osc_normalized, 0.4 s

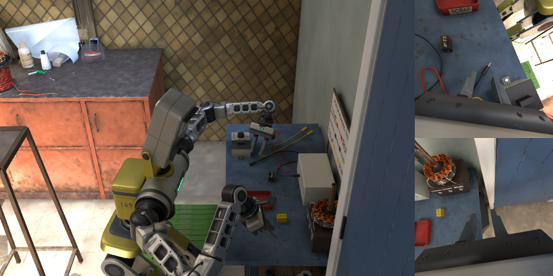R 460 -167 970, 55 15 -82, 25 -97 0, 31. L 339 433 837, -20 -51 -84, -94 35 0, 34. Base. Camera 521 -1236 2090, -19 80 -57, 98 21 -4

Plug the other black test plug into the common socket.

[0.000, 0.000, 0.000, 0.000, 0.000, 0.000, 0.44, -0.014, -0.018, -0.028, 0.000, 0.000, 0.000, 0.38, 0.000, 0.000, 0.000]
